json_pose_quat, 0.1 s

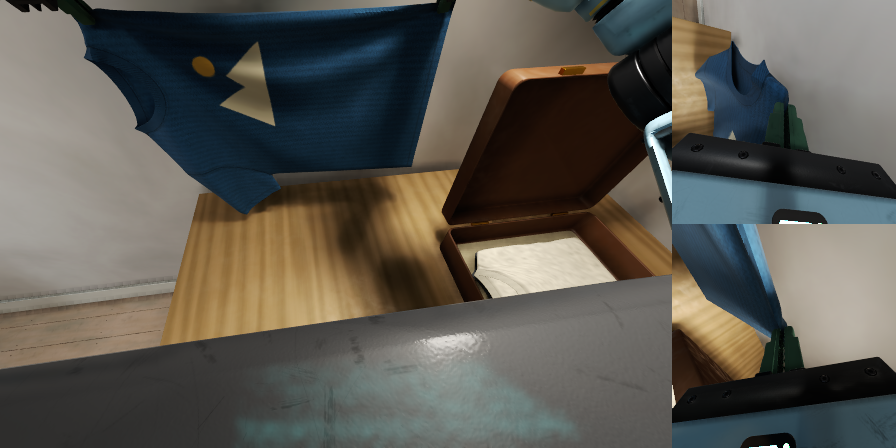R 686 -296 1303, 62 -21 -75, 77 1 64, 4. L 686 328 1306, 64 0 -76, 76 0 64, 3. Base. Head -8 52. Camera 99 -10 1427, 61 -9 -79, -14 -99 0
{"right": {"position": [0.686, -0.296, 1.303], "rotation": [0.308, 0.684, 0.639, 0.167], "gripper": 0.004}, "left": {"position": [0.686, 0.328, 1.306], "rotation": [0.243, 0.663, 0.666, 0.242], "gripper": 0.003}, "base": [0.000, 0.000, 0.000], "head": [-0.139, 0.909]}

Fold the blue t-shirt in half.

{"right": {"position": [0.686, -0.296, 1.304], "rotation": [0.311, 0.683, 0.638, 0.170], "gripper": 0.000}, "left": {"position": [0.687, 0.328, 1.309], "rotation": [0.244, 0.662, 0.665, 0.244], "gripper": 0.000}}
